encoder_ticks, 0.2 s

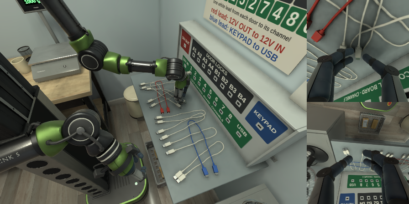R joints -9 -51 140 -42 -71 -77, 249 -261 166, 36 8 -93, -21 98 0, 23, tips 0 -21 146, 12 20 147, -12 20 147. L joints -24 11 76 -33 -64 -108, 558 54 40, 6 -13 -99, 80 59 -3, 20, tips 0 19 145, 12 -17 146, -12 -18 146. Torso joints 822. Base. Camera 267 -428 657, 16 62 -76, 95 -30 -5
1941,1469,3639,1573,1239,1172,23,0,-21,146,12,20,147,-12,20,147,1777,2170,2909,1673,1324,821,20,0,19,145,12,-17,146,-12,-18,146,822,0,0,2048

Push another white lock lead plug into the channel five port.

1940,1468,3639,1573,1238,1173,23,0,-21,146,12,20,147,-12,20,147,1773,2181,2864,1655,1337,855,21,0,20,146,12,-19,147,-12,-19,147,822,0,0,2048
